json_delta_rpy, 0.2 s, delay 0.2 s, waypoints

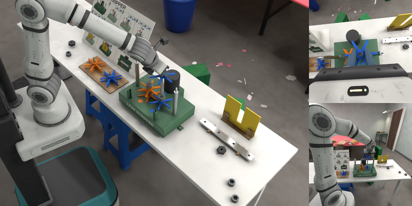R 499 -203 262, 53 14 -84, 24 -97 -1, 27. Base. Camera -46 -1087 1252, 33 57 -75, 87 -49 1

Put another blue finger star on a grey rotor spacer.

{"arm": {"position": {"x": 0.5, "y": 0.5, "z": -13.1}, "rotation": {"roll": 0.0, "pitch": 0.0, "yaw": 0.1}, "grip": 0.17}, "base": {"forward": -0.2, "left": 0.0, "turn_left": 0.0}}
